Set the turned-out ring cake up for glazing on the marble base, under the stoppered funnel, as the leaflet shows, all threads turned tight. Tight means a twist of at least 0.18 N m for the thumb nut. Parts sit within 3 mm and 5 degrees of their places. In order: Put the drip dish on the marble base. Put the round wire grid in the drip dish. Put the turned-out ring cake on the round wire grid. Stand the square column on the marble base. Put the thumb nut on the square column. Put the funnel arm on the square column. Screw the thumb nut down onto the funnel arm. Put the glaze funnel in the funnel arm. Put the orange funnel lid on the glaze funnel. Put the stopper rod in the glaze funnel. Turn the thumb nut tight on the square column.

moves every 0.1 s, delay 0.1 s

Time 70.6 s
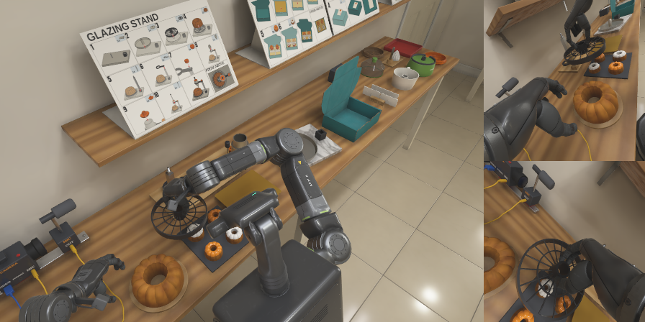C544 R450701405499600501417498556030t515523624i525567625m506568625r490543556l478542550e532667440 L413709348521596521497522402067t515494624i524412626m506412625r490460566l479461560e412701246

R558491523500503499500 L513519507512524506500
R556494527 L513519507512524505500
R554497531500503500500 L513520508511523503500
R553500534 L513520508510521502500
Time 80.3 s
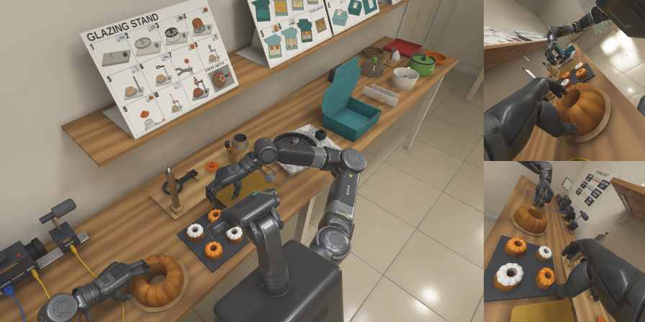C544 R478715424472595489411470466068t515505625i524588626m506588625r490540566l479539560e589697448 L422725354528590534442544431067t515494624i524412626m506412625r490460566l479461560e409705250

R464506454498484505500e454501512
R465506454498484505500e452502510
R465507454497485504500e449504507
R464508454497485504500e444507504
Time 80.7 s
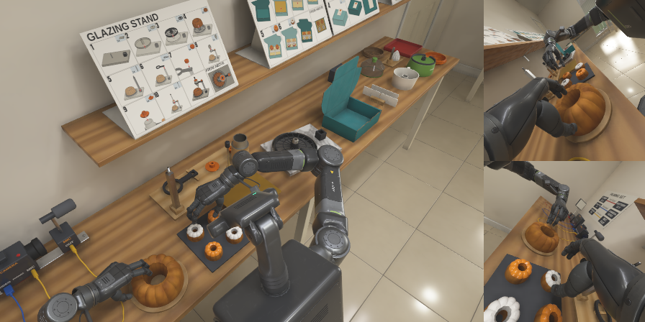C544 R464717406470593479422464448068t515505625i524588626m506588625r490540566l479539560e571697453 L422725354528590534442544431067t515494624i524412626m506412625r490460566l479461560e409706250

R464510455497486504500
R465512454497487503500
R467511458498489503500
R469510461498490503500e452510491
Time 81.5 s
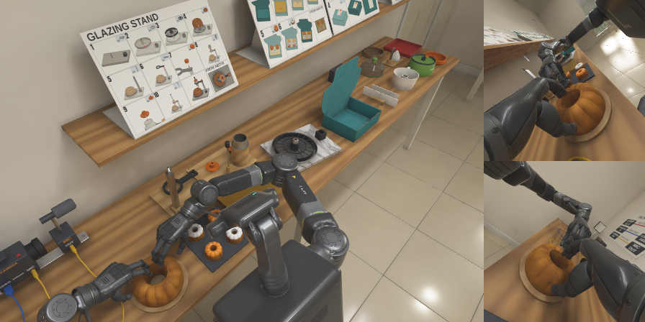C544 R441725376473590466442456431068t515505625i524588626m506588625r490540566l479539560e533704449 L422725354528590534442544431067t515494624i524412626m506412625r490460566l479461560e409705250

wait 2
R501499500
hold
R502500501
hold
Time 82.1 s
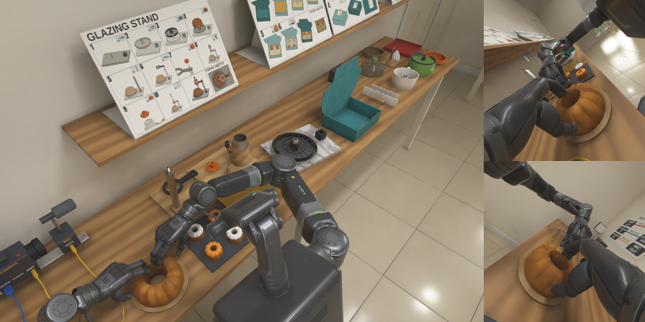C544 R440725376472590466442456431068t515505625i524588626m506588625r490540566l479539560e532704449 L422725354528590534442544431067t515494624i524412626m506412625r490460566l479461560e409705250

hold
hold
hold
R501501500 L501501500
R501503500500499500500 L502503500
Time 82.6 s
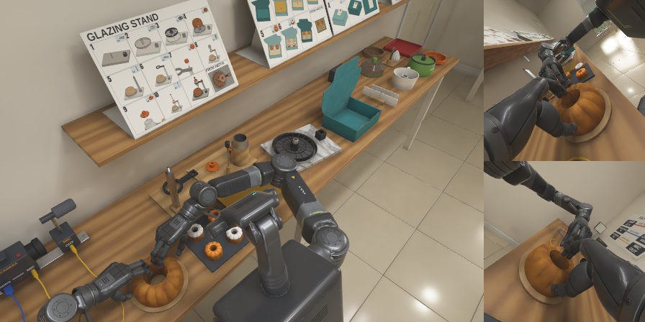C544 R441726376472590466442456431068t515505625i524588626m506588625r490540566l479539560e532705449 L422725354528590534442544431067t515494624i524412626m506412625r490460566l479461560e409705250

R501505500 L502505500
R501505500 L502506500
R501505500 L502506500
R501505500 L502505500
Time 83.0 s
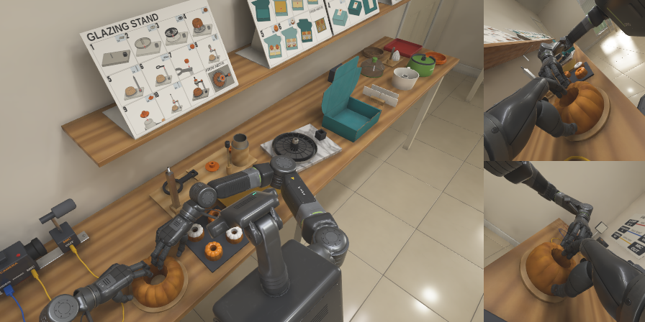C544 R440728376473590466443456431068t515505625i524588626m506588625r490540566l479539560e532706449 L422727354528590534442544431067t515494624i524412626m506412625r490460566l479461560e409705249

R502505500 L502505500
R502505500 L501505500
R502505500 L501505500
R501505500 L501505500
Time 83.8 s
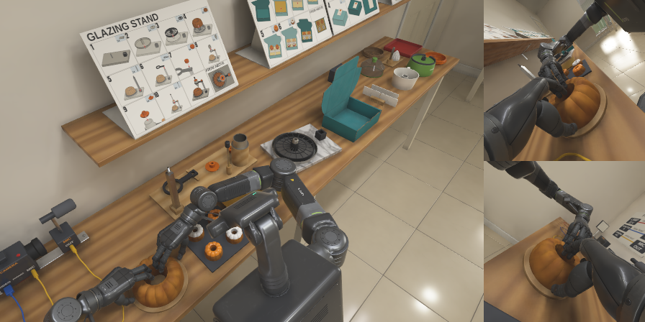C544 R440732376473590466443456431068t515505625i524588626m506588625r490540566l479539560e533709449 L422732354528590534442544431067t515494624i524412626m506412625r490460566l479461560e410706249

R501506500 L501505500
R501505500e500501501 L502505500500499500500
R502505500e501500501 L502506500
R502504500 L501506500
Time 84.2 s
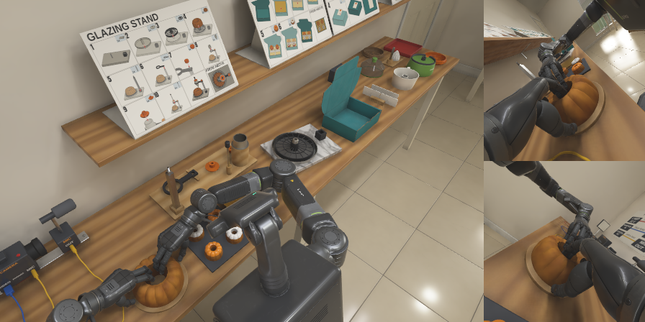C544 R440735376473590466443456431068t515505625i524588626m506588625r490540566l479539560e533711449 L422735354528590534443544431067t515494624i524412626m506412625r490460566l479461560e410706249

R501505500 L501505500
R501505500 L501504500
hold
hold
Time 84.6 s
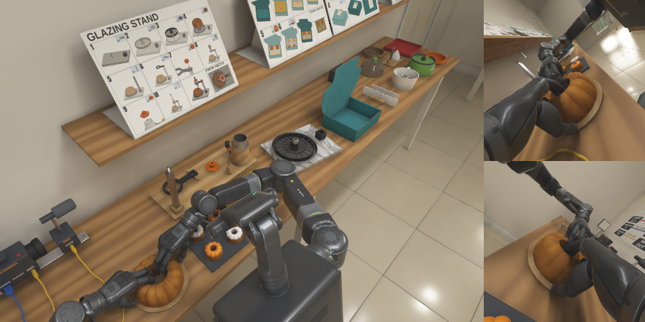C544 R440737376473590466443456431068t515505625i524588626m506588625r490540566l479539560e533711449 L422737354528590534443544431067t515494624i524412626m506412625r490460566l479461560e410706249

hold
hold
hold
L502499500
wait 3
R501499499500500501500t500504500i500497500m500496500 Lt500493500i500504500m500504500
R501499498i500496500m500495500 L502499501500501500500m500505500
R501499498t500504500m500495500 Lt500493500i500504500m500505500
R500499498500501500500i500496500m500495500 Lt500495500i500504500m500505500
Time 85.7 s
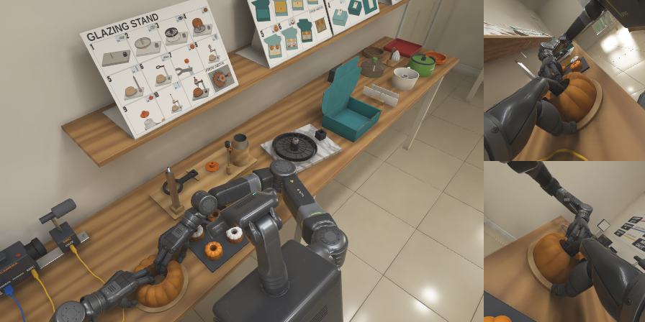C544 R440737376472590466443456431064t515506625i524586626m506585625r490540566l479539560e533711449 L423737355528590534443544431059t515489624i524415626m506415625r490460566l479461560e410706249

Rt500505500i500496500m500495500 L502498501t500500501i500504500m500505500
R500499498t500505500i500496500m501500500 Lt500501500i500505500m499500500
R500499498t500505500i500496500m500501500 L503499502t500496500i500501500m500501500
R499500498i500500499 Lt501488499i500502499m500503499r500500498l500500498
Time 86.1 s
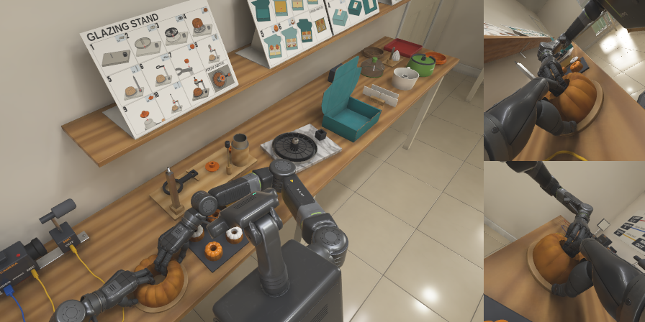C544 R440737376472590466442456431060t515507624i524581626m506581626r490540566l479539560e533711449 L423737355528590534442544431056t515490625i524419626m506419625r490460566l479461560e410707249

Rt500505500i500501500 Lt501481498i499505499m500508498r500500497
Ri500498500m500497500 Lt501480497i499506499r500500497l501500497
Rt500508500i500495500m500496499r500501498l500501498 Lt501480498i499507500m500508499r500500497
Rm500496499r500500497 L502498501m500508499r500500497l501499497
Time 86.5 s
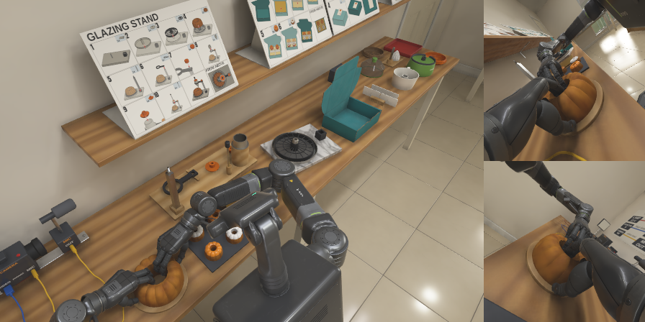C544 R440737375472590466442456431058t515509624i524581626m506582626r490540566l479539560e532711449 L423737355528590533442544431052t515487624i523420625m506420625r490460564l479461557e409707249

Rt500508500i500496500m500496500r500500497l501500497 Lr500500497
Rt500509500i500495500m500496500r500500497l501500498 Lt501482497i500507499m499508498r500500497l500500498
Rt500510499i500494499m500495499l500500498 Lr500500497l500500498
Rt501511499i500492499m500494499r500501498l500501498 Lt501481497i500509499m499510498l500500498
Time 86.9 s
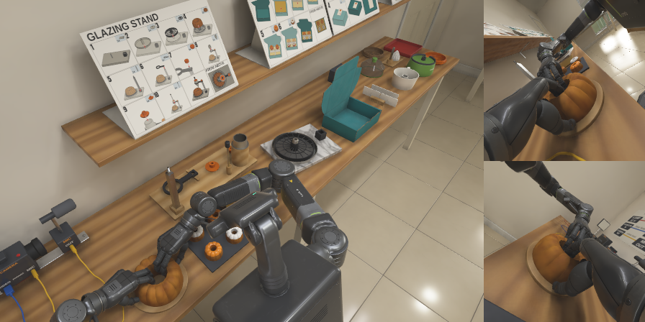C544 R440737375472590466442456431052t515511625i524578626m506578625r490540563l479539557e532711449 L423737355528590533442544431049t515485625i523421625m506420625r491460560l479460554e409707250

Rt501512499i500492499m500493499r500501498l500501498
Rt501512499i499491499r500501498l500501498 Lr499499499l500499498
Rm499492498r500501498l500501498
R503493501t500511498i500490498r500501498 L501493500
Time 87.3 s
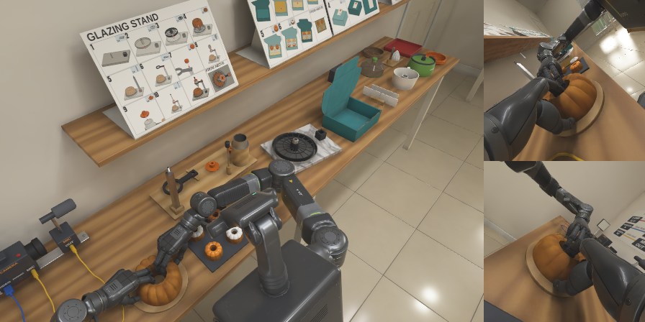C544 R439737375472590466442456431046t515516624i523577625m507577625r490541560l478541554e532711449 L423737356528590534442544431046t515482624i523422625m506421625r490460558l479460552e409707250

R503483501t500511498i500489498m499491497r500501498l500500498 L501482500t501486497i500509499m500511498r500499499l500499499
R505474509i500489498m499490497r500501498 L503473507
R510470522i500489498l500500499 L507470519
R515470534r499501498e522493507 L512471530t501490498i500510498m499512497r500498499e482511533
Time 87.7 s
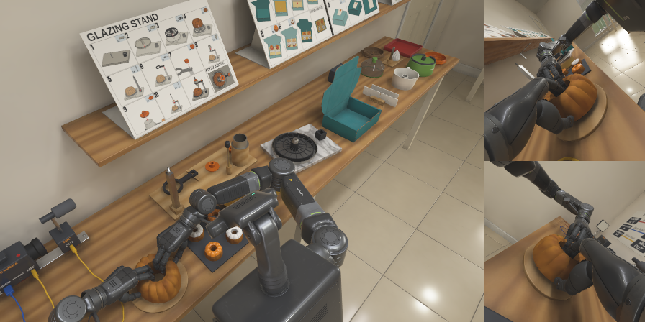C544 R440732375472590466442456431041t515520624i523576625m507576625r490542557l478541552e532709449 L424732357528590533442544431042t515478624i523422625m507421625r490459557l478458551e408707251

R516469540e524493507 L513469536
R516467540e522492506 L513466536
R516466538l501501499e520492504 L513466534
R515468533 L512469529
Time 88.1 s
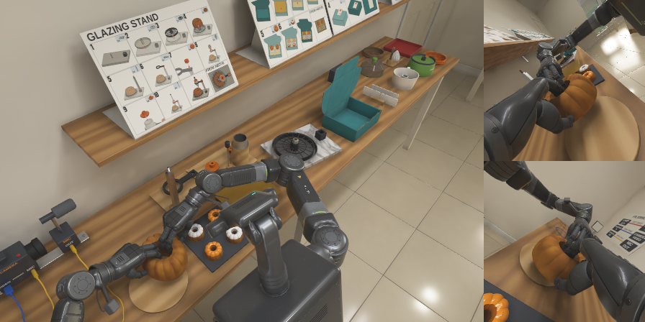C544 R444722388472590466442456431042t515520624i523576625m507576625r489543556l478541551e540706451 L429722370528590533442543431042t516478624i524421625m507421626r490457556l478458550e401712266

R513473528 L510473524
R510482519 L506482515
R506490511 L502490507
hold
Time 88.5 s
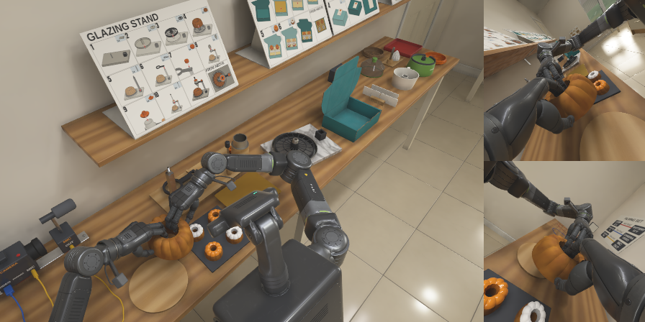C544 R448712399472590466442456431042t515520624i523576625m507576625r489543556l478542551e545703452 L433712380528590533442543431042t516478624i524421625m507421626r490457556l478458550e396711279

L499497498
R503497502500500501500
hold
R503497503
B500496501
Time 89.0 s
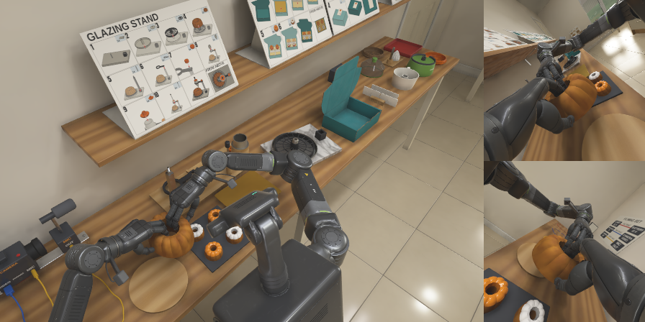C544 R449712399472590466443456431042t515520624i523576625m507576625r489543556l478542551e545703452 L433712381528590533442543431042t516478624i524421625m507421626r490457556l478458550e396711280

L499497498 B500489501
B500480502
B500471503
B500463505
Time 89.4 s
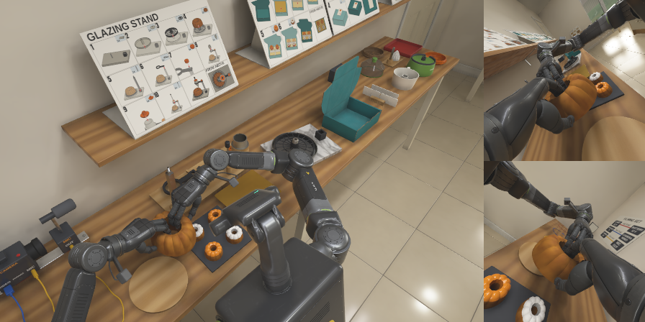C544 R451712401472590466443456430042t515520624i523576625m507576625r489543556l478542551e548703455 L435712383528590533442544431042t516478624i524421625m507421626r490457556l478458550e399710282

B500457506
B500450506
B500444507
B501438508
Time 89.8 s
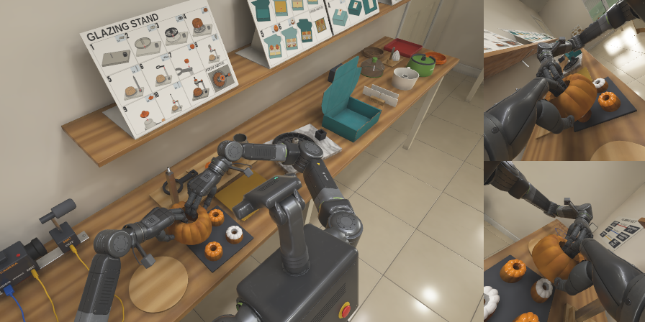C544 R463712412473590466444456430042t515520624i523576625m507576625r489543556l478542551e559703467 L448712393527590534443543430042t516478624i524421625m507421626r490457556l478458550e413710292

B501434508
B500432508
B500428509
B501426509
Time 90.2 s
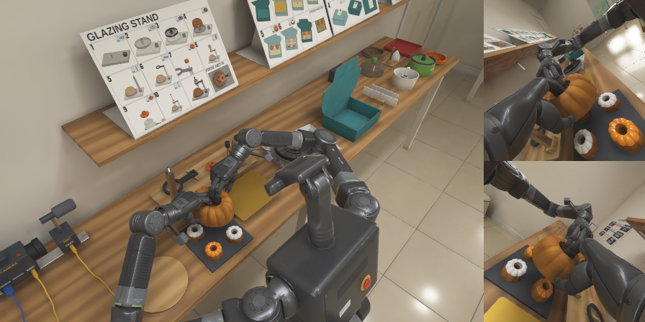C544 R481712429473590465446456428042t515520624i523576625m507576625r489543556l478542551e575703486 L466712410526590534445543429042t516478624i524421625m507421626r490457556l478458550e433711308

B501426509
B500426509
Lt499490498i500510499m498512497 B500428509
B501431509
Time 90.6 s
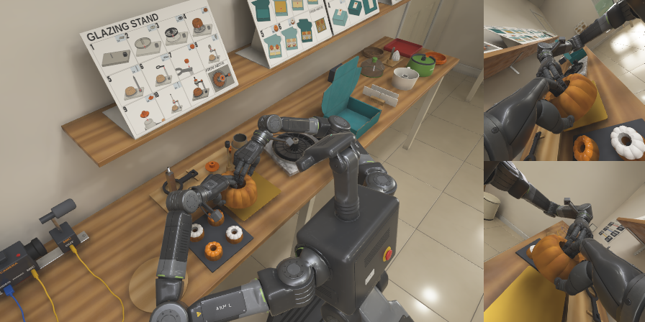C544 R501712449474590464448456427042t515520624i523576625m507576625r489543556l478542551e593703508 L487712429525590535447543427042t516478624i524421625m507421626r490457556l478458550e457711326

B501435508
B500439507
B500443507
B500449507
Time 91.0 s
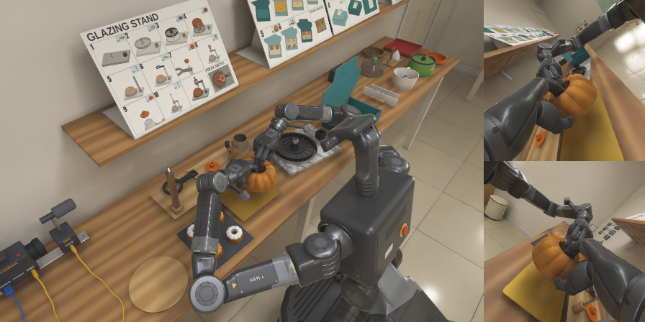C544 R518712467475590464449456426041t515520624i523576625m507576625r489543556l478542551e609703528 L505712447525590535449543426042t515478624i524421625m506421626r490457556l478458550e477711343

B500456506
B500464504
B500472503
B500480502
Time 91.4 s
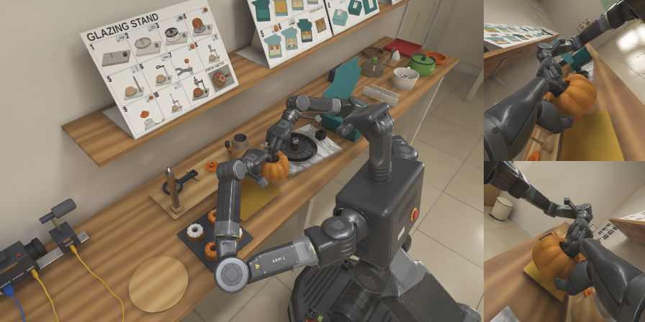C544 R530712479476590463451456425041t515520624i523576625m507576625r489543556l478542551e620703542 L517712459524590536450543425042t515478624i524421626m506421626r490457556l478458550e491711354

B500489502
hold
Ri501489498
hold
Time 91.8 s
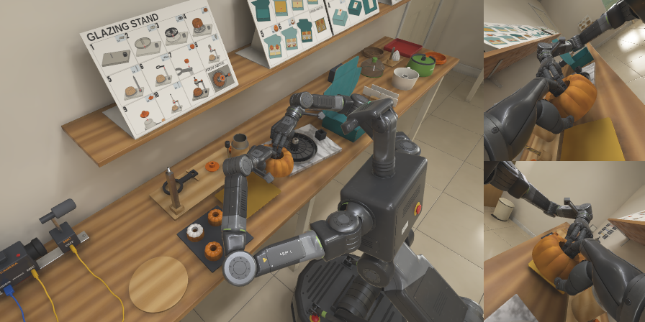C544 R534712483476590463451456425041t515520624i523576625m507576625r489543556l478542551e623703546 L520712463524590536450543425042t515478624i524421626m506421626r490457556l478458550e495711358

hold
Ri500491499
hold
Rt500508499i500489498
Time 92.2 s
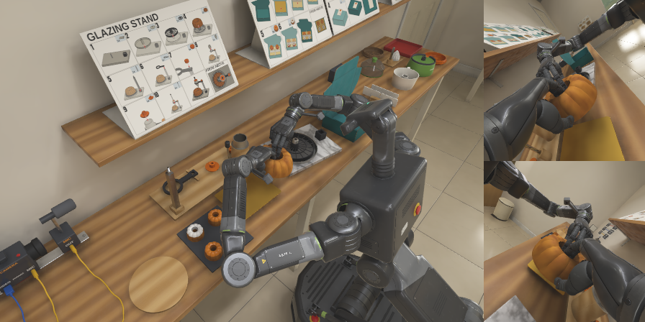C544 R533712482476590463451456425042t515520624i524576625m507576625r489543556l478542551e623703546 L520712462524590536450543425042t515478624i524422626m506421626r490457556l478458550e495711358

hold
hold
R512496506500501500500 L511495507500501500500t501491498m499512496
R523492514499503501500 L520491515499503501500
R535487523498505502500 L530486524499505501500
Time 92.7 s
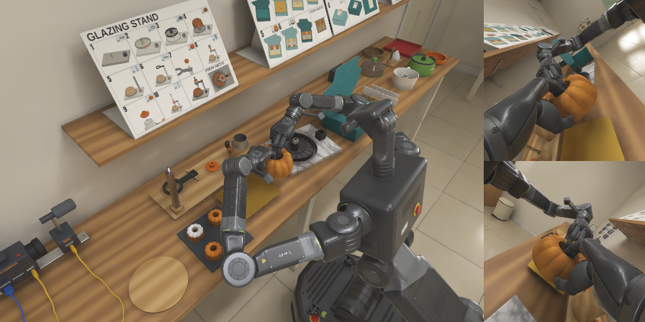C544 R534712483476590464450457425041t515519624i524576625m507576625r489543556l478542551e624703547 L521712463524590536450543425042t515479624i523422626m506422626r490457556l478458550e494710359

R541486529498507502500e550500508 L533483530499506501500
R543486531498508502500e555499505 L534483533499508501500e493489551
R543487531498510502500 L532484535499510502500e496486556
R541489531497512503500t501509499 L529485537498512503500
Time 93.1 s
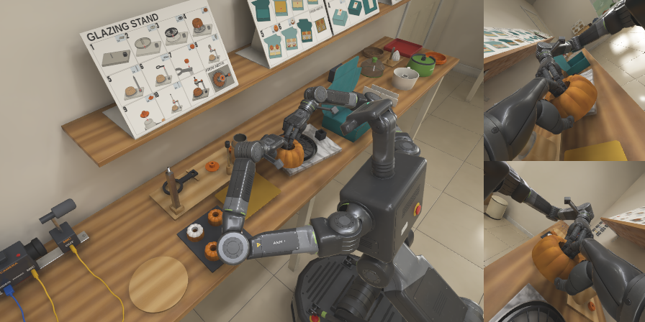C544 R547708492471589464445454430041t515520624i524575625m507575625r489543556l478542551e641703550 L533707474525592531443540428041t515479623i523423625m506422625r490457556l478458550e491708376

R538492531497513503500 L525488538498513503500
R532494531497514503500 L520490538498513503500
R527498529497514503500 L515494537498513503500
R522506531497514504500 L511501540499514503500
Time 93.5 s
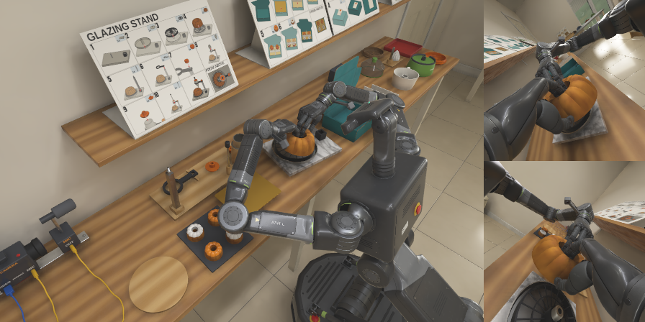C544 R560705505462586467436450442040t515520624i524575625m507575625r489543556l478542551e663704548 L543703489526594523430535438041t515479623i523423625m506422625r490457556l478458550e492703400

R519514534497513504500 L508509543499514503500e520497554
R514524535498513504500 L503520544499512503500e521501549
R508530532499511503500 L498527539499510503500e521505540
R503530524499508502500 L494528529500507502500e517509529
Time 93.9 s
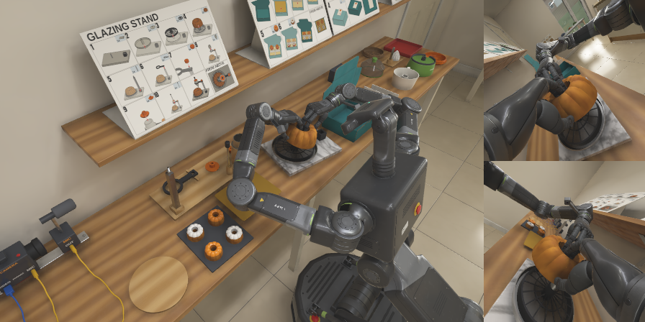C544 R567710517452583472429445456040t515520624i523575625m507575625r489543556l478542551e679706543 L547707505526595516418530451040t515478623i523423625m506423625r490457556l478458550e499701421

R500523516499505501500 L493522519501505501500e512508519
R500514508500503501500 L494513508t501490499i501508499
hold
hold
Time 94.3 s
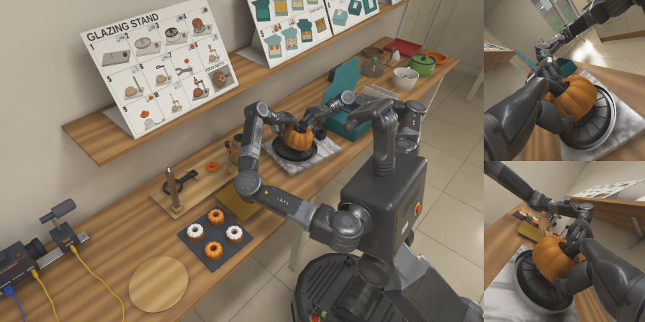C544 R566721525449582474427443463040t515520624i523575625m507575625r489543556l478542551e683708541 L546717514525596513414528458040t515478623i524423625m506423625r490457556l478458550e504705429

L497496498
hold
hold
R503497501500500499500 L497498498501499498500
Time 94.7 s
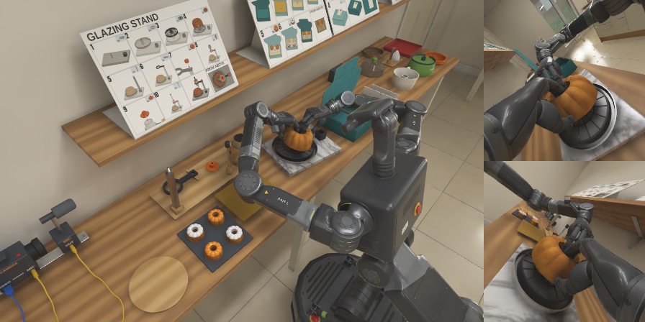C544 R566721525449582475427443463040t515520624i523575625m507575625r489543556l478542551e683708541 L546717515525596513414528458040t515478624i524423626m506422625r490457556l478458550e504705429

R505497501501500498500 L497498498501499497500
R505499501 L497500498
R504502500 L497501498
R503503500 L497502498501500499500
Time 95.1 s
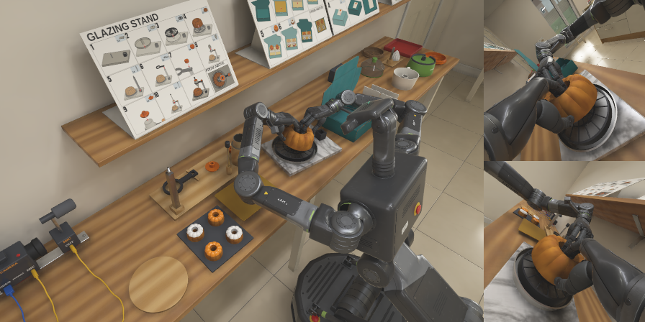C544 R567721525450583476426445462039t515521624i524575625m507575625r489543556l478542551e683708541 L546718515527595513414530458040t515478624i524423626m506422625r490457556l478458550e504706429

R502503500 L496502498
R501502499m498491497 L495501497
R500501499 L494500496
R499499498 L493499496
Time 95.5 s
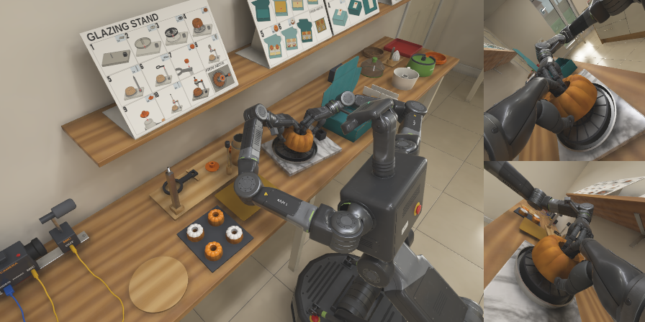C544 R567723525451584476426445462040t515520624i524575625m506576625r489543556l478542551e683708541 L546720515527595513414530458041t515478624i524422626m507422625r490457556l478458550e504707429

R499499498 L493499496
R499498498501500498500 L493500496502499497500
R500497499503500495500 L493502496503499494500
R499496499504500493500 L493503496504499492500
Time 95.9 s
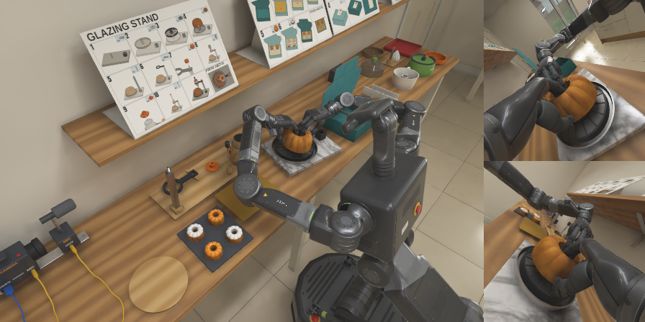C544 R566723525451584476425446462040t515520624i524575625m506576625r489543556l478542551e682708541 L545720514527595514415531458041t515478624i524422626m507422625r490457556l478458550e503708428

R500496499504500493500e492494504 L493503496505500492500
R501496499 L494501496504500494500
hold
Rt500507498
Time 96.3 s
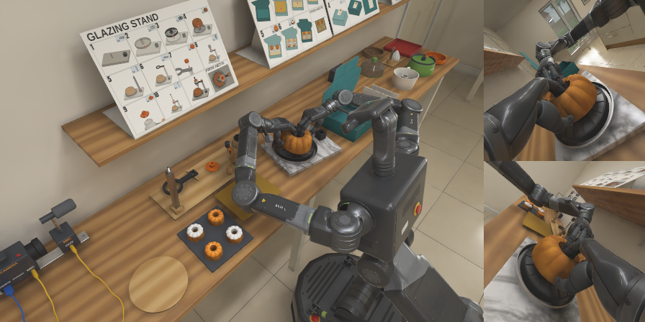C544 R566723525459589480421455459040t515520624i524575625m506576625r489543556l478542551e679707543 L544722514536592519418540460041t515478624i524422626m507422625r490457556l478458550e502713426

hold
hold
R501498500501500499500 L496498497501499498500
R501497499502500497500 L495500497502499496500
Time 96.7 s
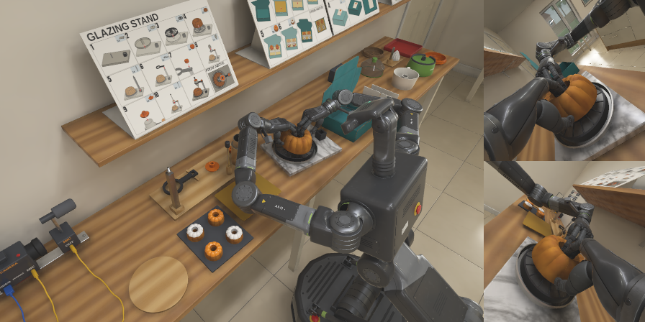C544 R566723525459589480421455459041t515520623i524575625m506576625r489543556l478542551e679707543 L544723514536591519418541460041t515478624i524422626m507422625r490457556l478458550e502714425

R500498499502500496500t501508499 L495502497503499495500
R501500500 L495503497503500495500
R501502500501500498500 L496504497
R502503500 L497504498
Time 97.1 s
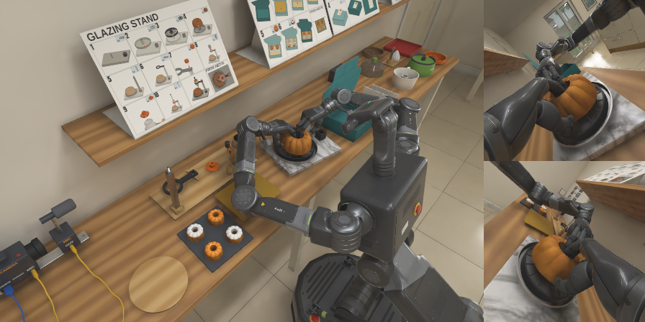C544 R565724524463591482419459458041t515520623i524575625m506576625r489543556l478542551e677706544 L544724514540589521420545461041t515478624i524422626m507422625r490457556l478458550e502717424

R502503500 L497504498
R502504500t500508499 L497504497
R502504500 L497504497
R502502500
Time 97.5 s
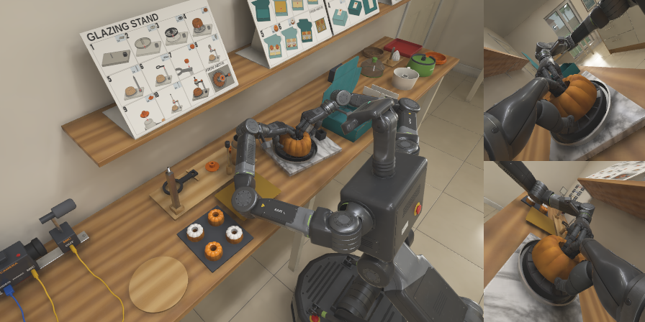C544 R565726524464592483419460458041t515520624i524575625m506576625r489543556l478542551e677707544 L544727514541589521420546461041t516478624i524422626m506422625r490457556l478458550e502719424

R501497499 L500498498500500500500
Rt500507499
hold
Rm500492498
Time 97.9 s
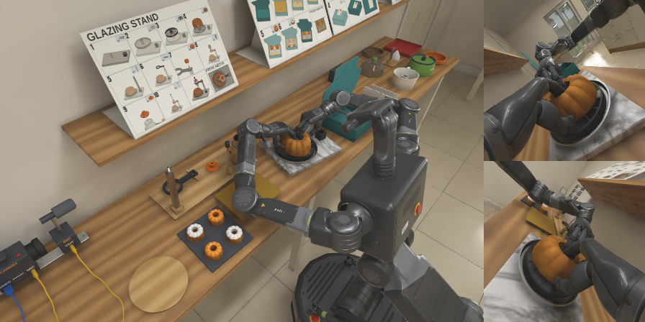C544 R565726524464592483419460458039t515520624i523574625m506575625r489543556l478542551e676707544 L545727514540589521420545461040t516478624i524422626m506422625r490457556l478458550e502719424

hold
hold
R500499499
hold
Ri500492499
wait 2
Rt500504500i500496499m499496499 L497498498t500496499i500504499m499505499
R502498499t500499500i500500499m500499500 L496499497t499500500i500501500m500501500
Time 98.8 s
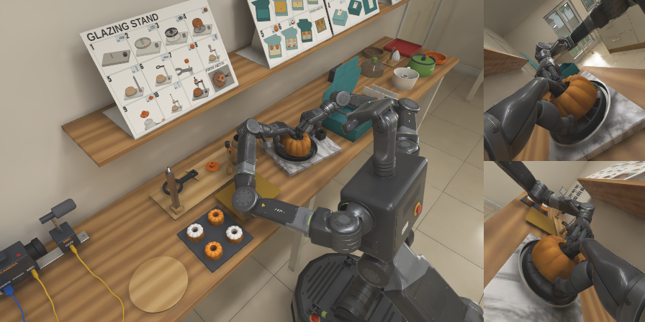C544 R565726524464592483419460458039t515520624i523574625m506574625r489543556l478542551e676707544 L545727514540589521420545461039t516478624i524423626m506423625r490457556l478458550e502719424

R504498501i500501500m500501500 L495499496t500501500i500499500m500499500
R506497502t500498500i500502500m500502500 L494499496t500502500i500499500m500499500
R506497502t500498500i500502500m500502500 L495498496t500503500i500499500m500499499
R505498501t500497500i500501500m500501500 L495498496t500503500i500499500m500499499
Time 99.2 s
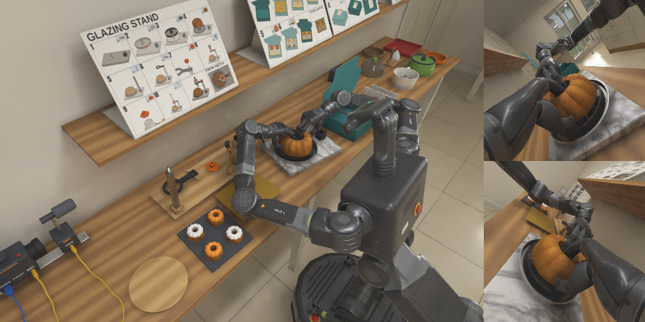C544 R566726525464592483419460458044t515518624i523577625m507578625r489543556l478542551e677707544 L543727513540589521420546461045t516480624i524419626m507419626r490457556l478458550e502719424

R504498501t500492500i500507500m500507499r500498504l500498503 L495498496t500512500i500494499m500493499r500501504l500501503
R504498501t500488500i500512500m500511499r500499503 L495497496t500514500i500490499m499489499
R504498501i500512499m499511499r500498507l501498506 L496488497i500491499m499490499r500502507l501502506
R504497500i500504500m500504500r500500504l500500504 L498478498i500496500m500497500l500501503
